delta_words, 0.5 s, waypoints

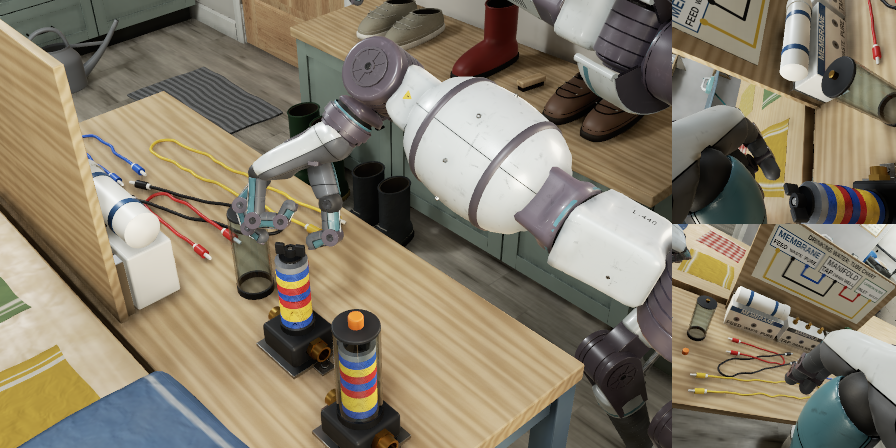R 75 515 1365, 0 100 0, -96 0 -29, 119, tips 21 -14 152, 30 130 154, 6 130 155. L -97 670 878, -11 87 -47, 97 0 -23, 31, tips 24 -23 135, 25 -93 136, 9 -54 93. Camera 859, -3 59 81, 100 5 0

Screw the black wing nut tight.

R right 0t500500500i500500500 L right 3 up 14 away 4 tipaway 28 tipright 7 open 1t500500500i500500500m500500500
